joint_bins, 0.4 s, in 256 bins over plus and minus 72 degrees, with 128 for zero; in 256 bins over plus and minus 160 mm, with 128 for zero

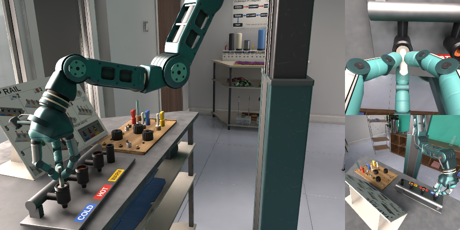R joints -44 24 80 10 -66 163, 428 356 115, 0 -2 -100, -51 -86 2, 6, tips 0 -10 152, 10 6 152, -11 6 152. Torso joints 741. Base. Camera 43 930 439, 18 -94 -29, -98 -18 -3

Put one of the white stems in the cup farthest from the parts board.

128 128 128 128 128 128 29 128 122 128 133 131 128 123 131 128 128 128 128 128
